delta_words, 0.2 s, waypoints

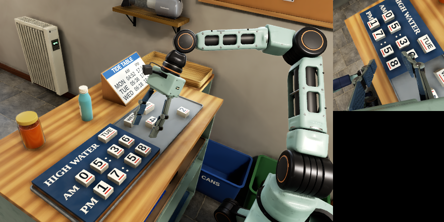R -22 484 584, -34 87 -35, -73 -1 69, 70. Base. Camera 638, 5 58 81, 100 -9 0

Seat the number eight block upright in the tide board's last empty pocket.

R right 1 up 15 near 3 tipnear 1 cw 5 tipleft 1 open 34 B500500500
